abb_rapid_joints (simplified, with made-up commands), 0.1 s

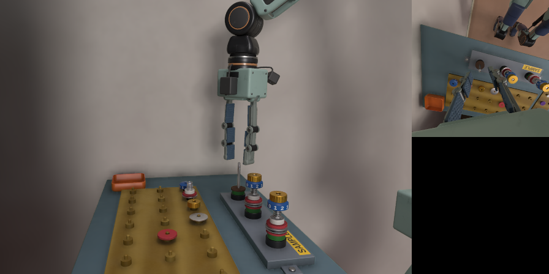R joints 48 13 9 110 -2 56 -67, 362 -272 977, 1 0 -100, -50 87 -1, 46. Torso joints 304. Base. Camera 568 377 1125, -19 -97 -17, -98 20 1
MoveAbsJ [47.6,13.4,9.2,110.2,-2.1,56.1,-67.3], v10, fine, tool0;
g_MoveTo 46.2;
Set_torso [303.6];
Set_base [0.0,0.0,0.0];

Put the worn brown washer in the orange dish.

MoveAbsJ [46.1,15.3,7.5,112.5,-2.7,51.8,-58.1], v150, fine, tool0;
Set_base [-0.1,0.0,0.0];
